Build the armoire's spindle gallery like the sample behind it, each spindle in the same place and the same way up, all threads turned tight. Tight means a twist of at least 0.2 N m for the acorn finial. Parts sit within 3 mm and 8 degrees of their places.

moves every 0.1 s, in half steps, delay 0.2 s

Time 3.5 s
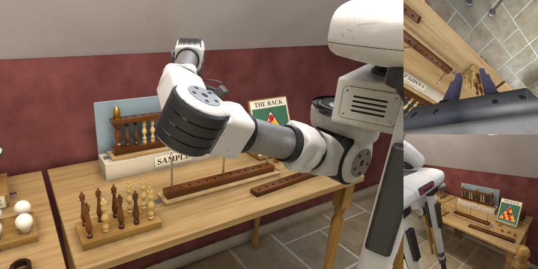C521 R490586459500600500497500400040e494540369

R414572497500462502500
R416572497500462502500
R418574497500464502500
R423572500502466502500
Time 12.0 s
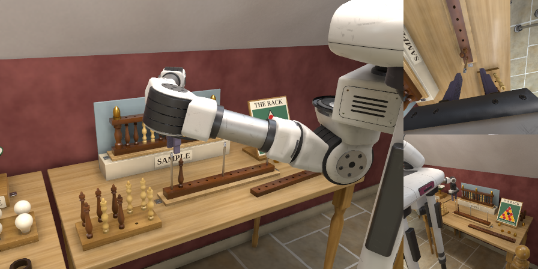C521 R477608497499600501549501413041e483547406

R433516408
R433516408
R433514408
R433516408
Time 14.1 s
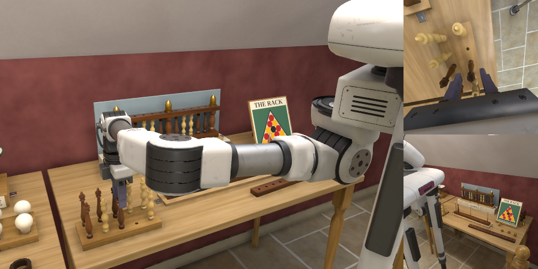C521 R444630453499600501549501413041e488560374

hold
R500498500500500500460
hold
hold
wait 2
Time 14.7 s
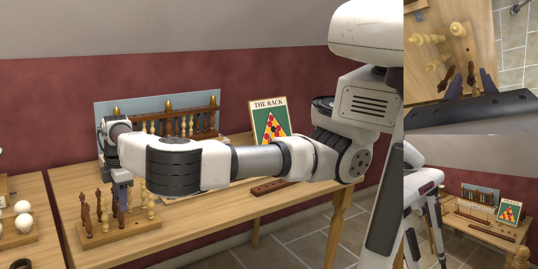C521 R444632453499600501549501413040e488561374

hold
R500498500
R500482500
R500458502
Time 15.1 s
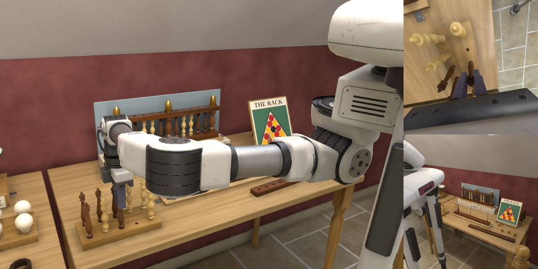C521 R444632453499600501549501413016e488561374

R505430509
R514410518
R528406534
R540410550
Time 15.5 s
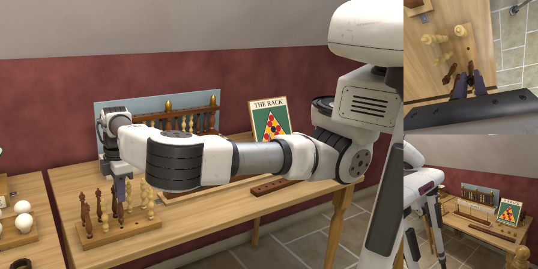C521 R444624454499600501549501413016e488558374

R550420563
R555428570
R559440572
R560446577
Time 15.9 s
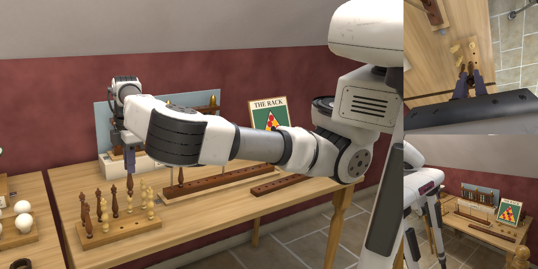C521 R452606463499600501549501413016e488548379

R564452579
R566454581
R566460583
R568466584
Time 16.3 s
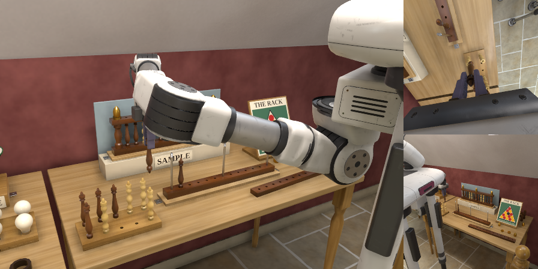C521 R465595478499600501549501413016e487541389

R567480586
R569496586
R564526579
R558556568
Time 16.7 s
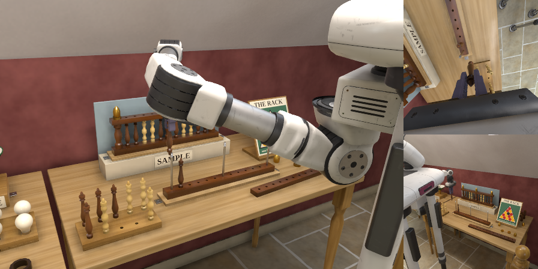C521 R478588494499600501549501413016e486537404

R542584552
R530600534
R516608518
R509604507
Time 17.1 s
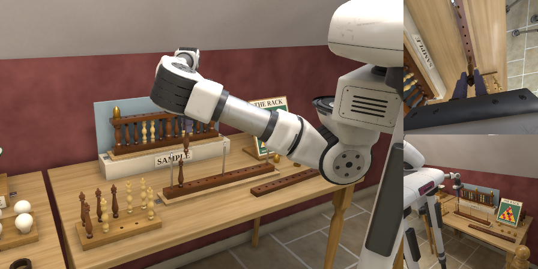C521 R490597508499600501549501413016e486540418

R504586503
R502560500
R500532500
hold
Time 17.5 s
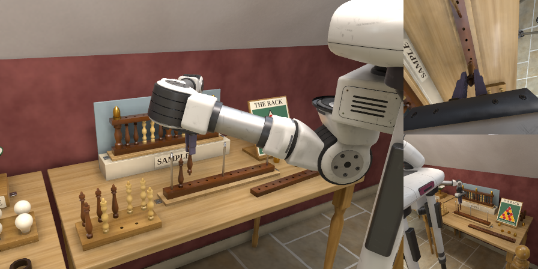C521 R492618511500600501549501413016e483549421

hold
hold
R500508500
R500518500
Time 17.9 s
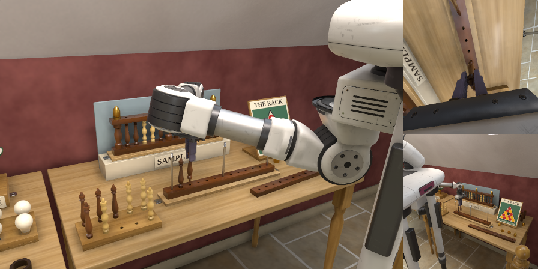C521 R492622511500600501549501413016e483551421

R500524500
R500520500
R500520500
R500520500
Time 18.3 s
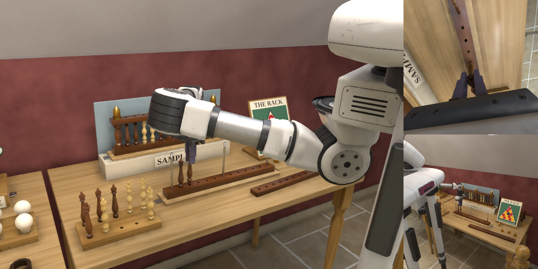C521 R492625511500600501549501413016e483553422

R500514500
hold
hold
hold
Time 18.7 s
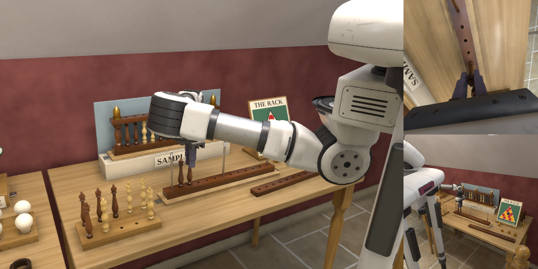C521 R492628511499600501549501413016e482555422

hold
R500502500
hold
hold
R500502500500500500524
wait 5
R500490500
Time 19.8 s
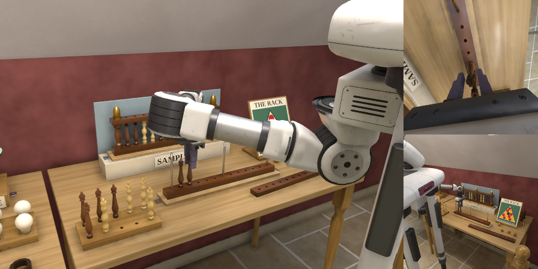C521 R492629511499600501549501413036e482555422

R500474500
R500456500
R500442500
R491432495
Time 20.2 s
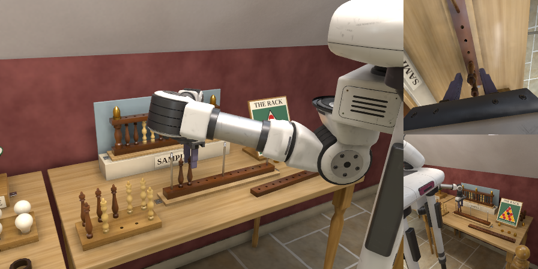C521 R492626511499600501549501413040e483554422

R476424481
R459434462
R441458442
R429486430
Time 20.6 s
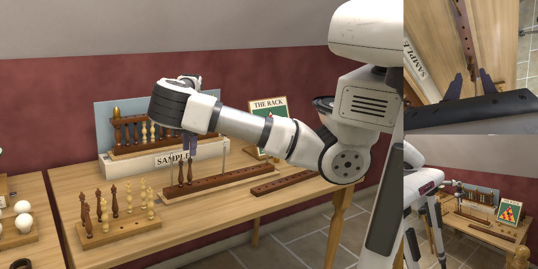C521 R490613510499600501549501413040e484547419

R423506425
R423520427
R425528427
R427532430
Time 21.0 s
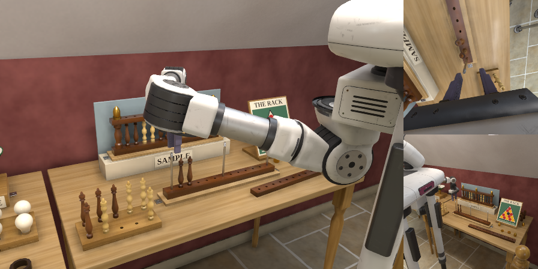C521 R477608497500600501549501413040e483546406

R430534432
R441534442
R457532458
R477524477
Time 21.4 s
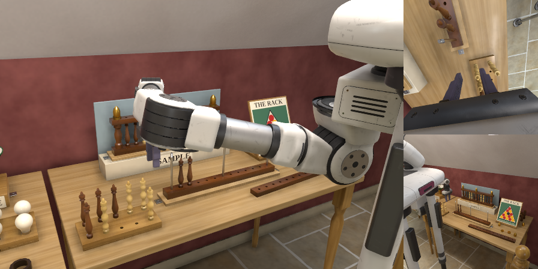C521 R462614483500600501549501413040e483550394

hold
R498504498
hold
hold
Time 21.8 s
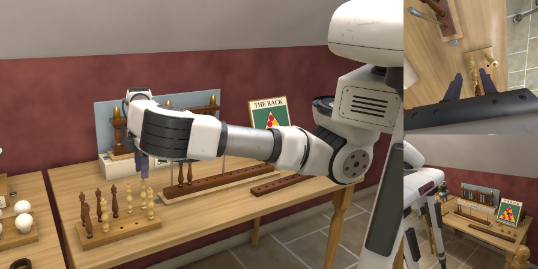C521 R456619477499600501549501413040e484553390

R500512500
R502528500
R502544500
R502550502
R502546500
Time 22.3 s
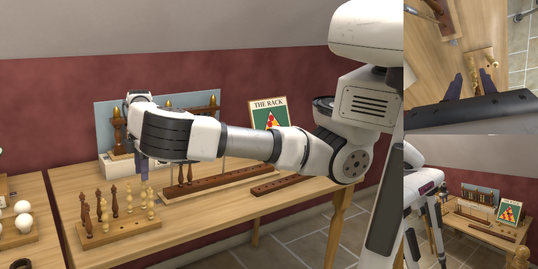C521 R456622477499600501549501413040e483554390

R502536500
R500520500
R500508500
hold
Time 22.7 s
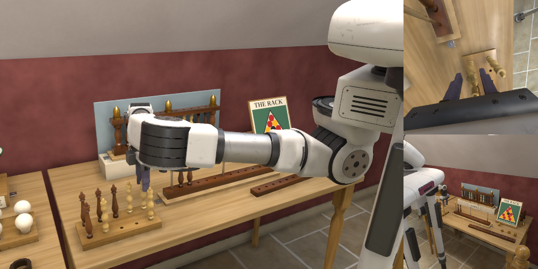C521 R456631477499600501549501413040e483558391

R500500500500500500460
hold
hold
hold
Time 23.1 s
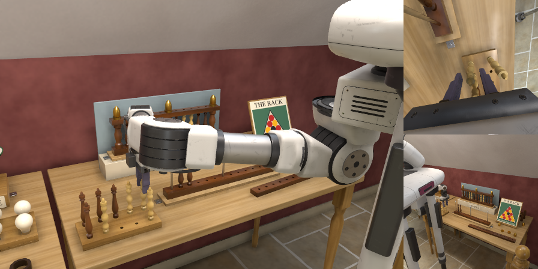C521 R456632477499600501549501413040e483559391

hold
hold
R500496500
R502478500
R508458501
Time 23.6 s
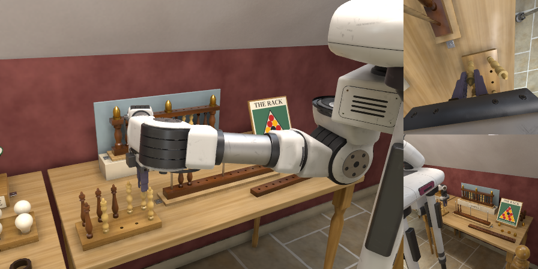C521 R456632477499600501549501413016e483559391

R537444507
R571444513
R599456517
R608470520
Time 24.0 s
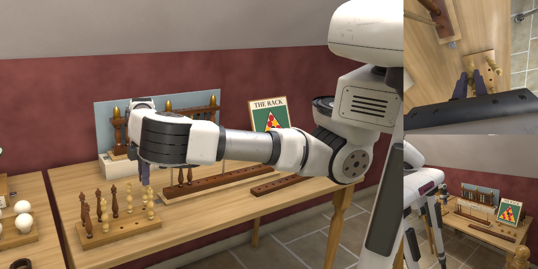C521 R459625477499600501549501413016e483555390

R614482525
R615486531e500474528
R609488545
R597488561
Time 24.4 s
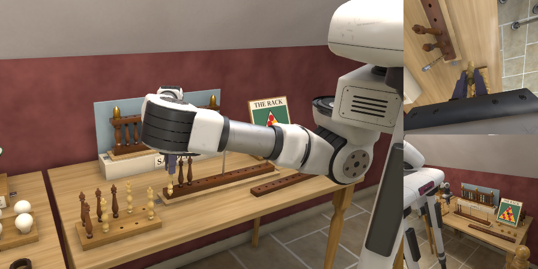C521 R480618481499600501549501413016e484549391

R568490584
R537492602
R507502612
R494516606
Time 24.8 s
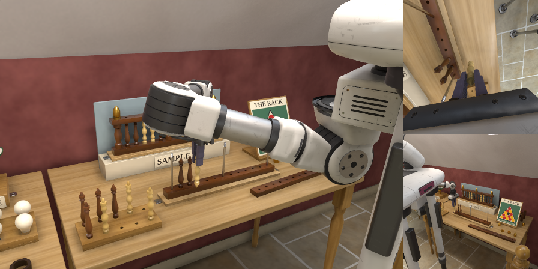C521 R499616493499600501549501413016e484545404

R490532577
R492538545
R496528518
hold
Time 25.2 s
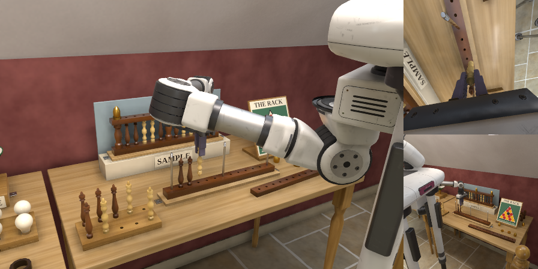C521 R500618513500600500549500413016e484548424

hold
hold
hold
R498512498
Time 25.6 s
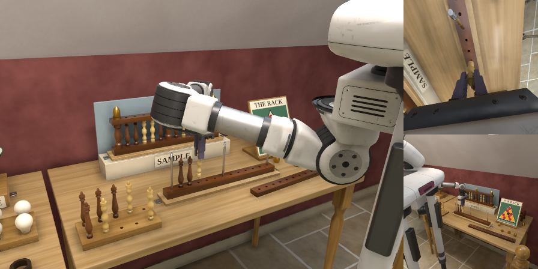C521 R500622515499600501549501413016e484551427

R499522496
R499524496
R500520500
R500520500
R500520500
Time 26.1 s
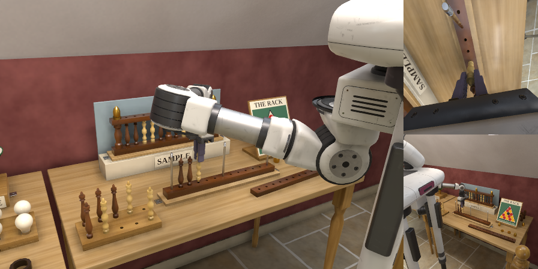C521 R500625515500600501549501413016e484552426

R500514500
R500506500
hold
hold
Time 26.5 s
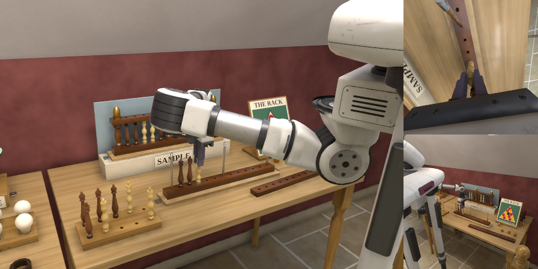C521 R500629515499600501549501413016e483554427

R500502500500500500524
hold
hold
hold
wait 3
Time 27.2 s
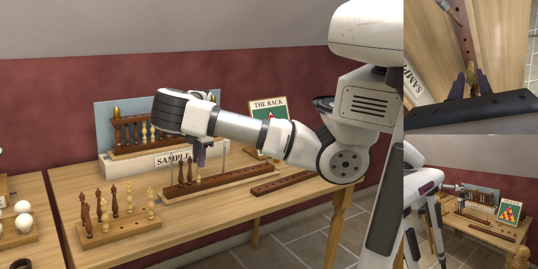C521 R499629515499600501549501413036e483554427

hold
R500490500
R500474500
R498454500
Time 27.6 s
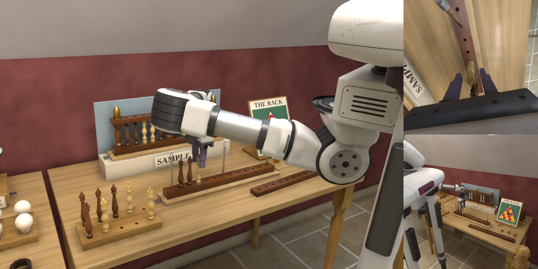C521 R500629515499600501549501413040e483554427

R498440500
R489434489
R476436467
R458452440
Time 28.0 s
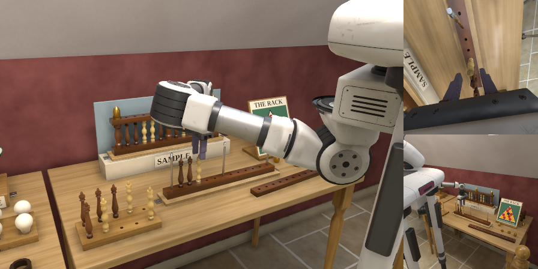C521 R499619515499600501549501413040e484550426

R446474422
R441494411
R439502409
R437502409
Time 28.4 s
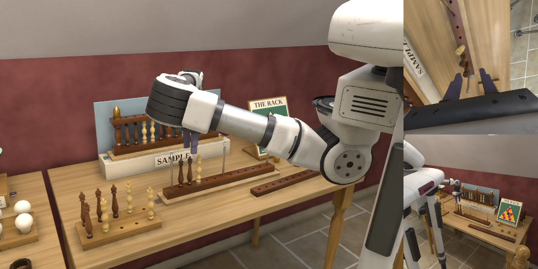C521 R491611502499600501549501413040e484545414

R437502411
R439502411
R439504411
R441508413
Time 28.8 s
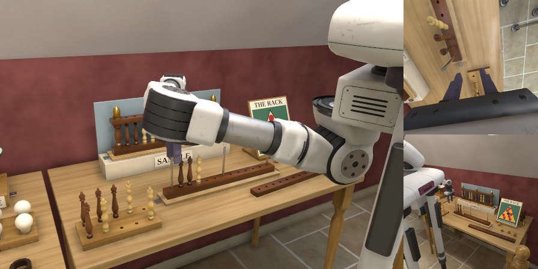C521 R478611484499600501549501413040e484545396

R443520416
R454532433
R473540460
R490534485
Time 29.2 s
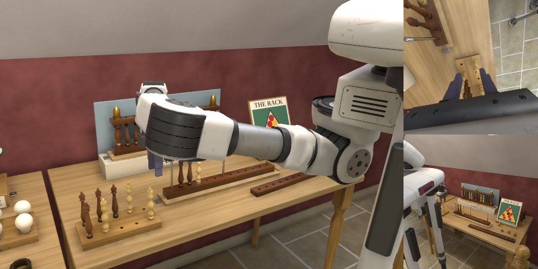C521 R466614467499600501549501413040e488547380

hold
hold
hold
R500500500500500498500
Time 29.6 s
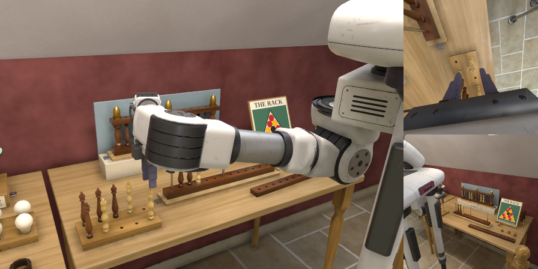C521 R463619463499600501549501413040e488551376

hold
hold
R500514500
R502528502
R502544502
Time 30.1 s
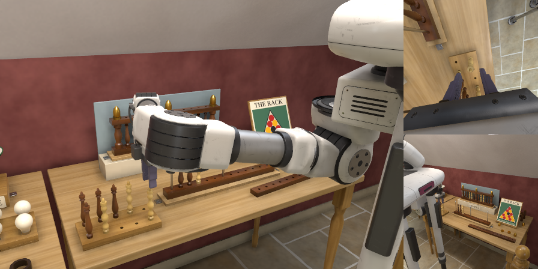C521 R464619463500600501549501413040e488551376

R502550500
R502548500
R502538500
R500520500
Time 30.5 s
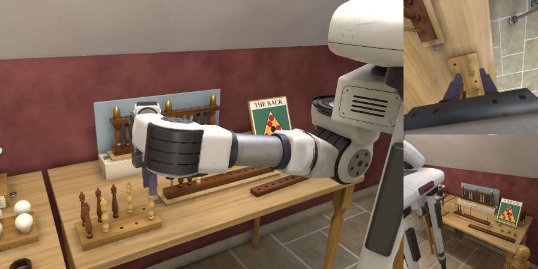C521 R464627464500600501549501413040e487554377

R500508500
hold
R500500500500500500460
hold
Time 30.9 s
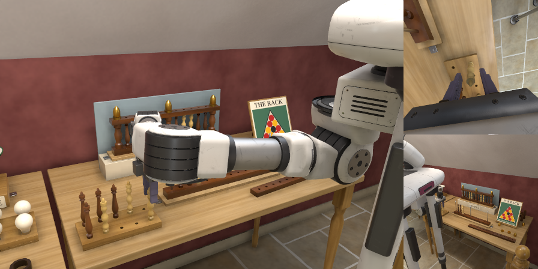C521 R464632464500600501549501413040e487557377

hold
hold
hold
hold
hold
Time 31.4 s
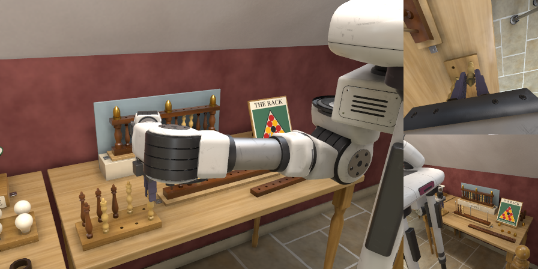C521 R464632464500600501549501413017e487557377

hold
R500490500
R502470500
R519452509
R549444525
R578450539
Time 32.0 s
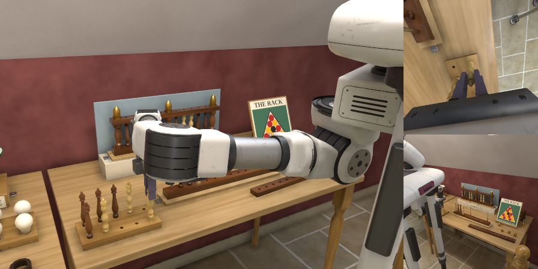C521 R464630464500600501549501413016e487556377

R597462547
R602476550
R604486550500500500500
R604490556
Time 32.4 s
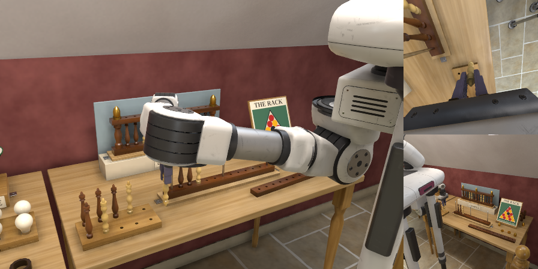C521 R478620470500600501549501413016e487549381

R601490562
R589490572
R576490583
R554492596
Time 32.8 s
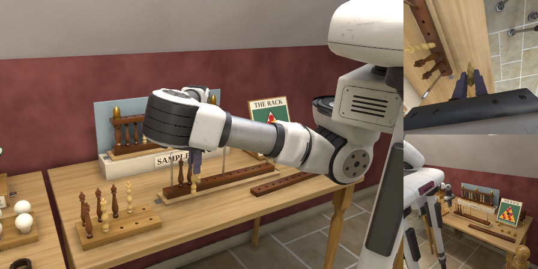C521 R499617481499600501549501413016e485546392

R526492608
R501500613
R485510611
R482524590
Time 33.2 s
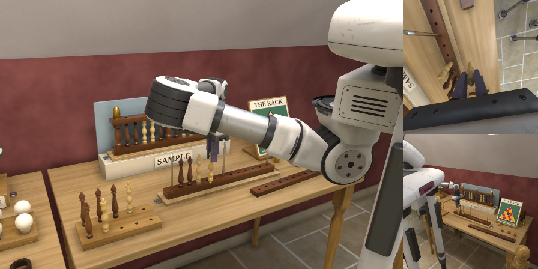C521 R510616500500600500549500413016e484545414

R484536558
R490534527
R495520507
hold
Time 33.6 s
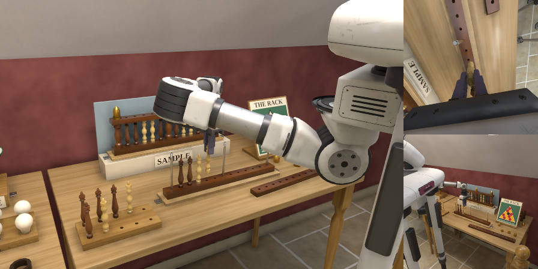C521 R508619518500600501549500413016e485549431

R500500500
hold
hold
hold
R500510500
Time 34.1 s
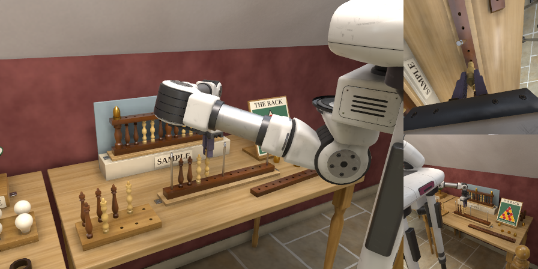C521 R507622519500600501549501413016e485551432

R502520500
R504524501
R502520500
R500520498
R500520498
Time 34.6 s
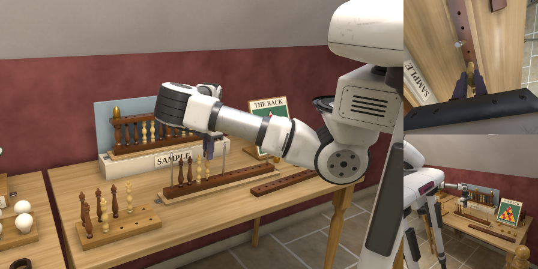C521 R508625519500600501549501413016e485552432

R500514500
hold
hold
hold
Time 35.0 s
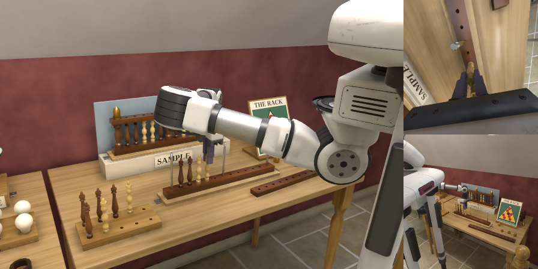C521 R508628519500600501549501413016e485554433

R500502500500500500524
hold
hold
hold
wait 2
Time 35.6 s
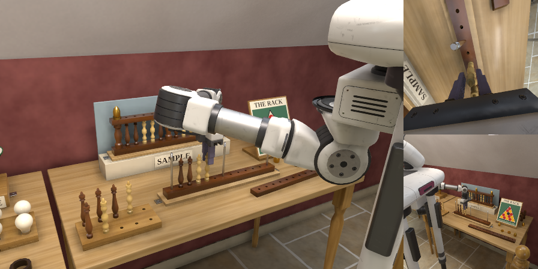C521 R508629519500600501549501413033e485554433

R500490500
R500472500
R500452500
R498438500
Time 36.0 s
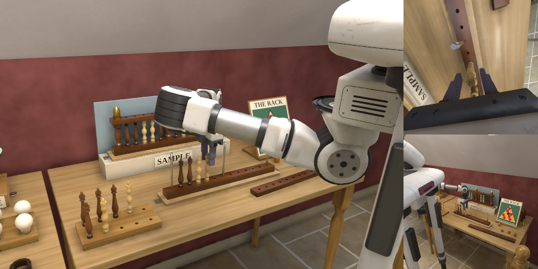C521 R508628519500600501549501413040e485554433

R487428492
R467426477
R443436458
R425458442
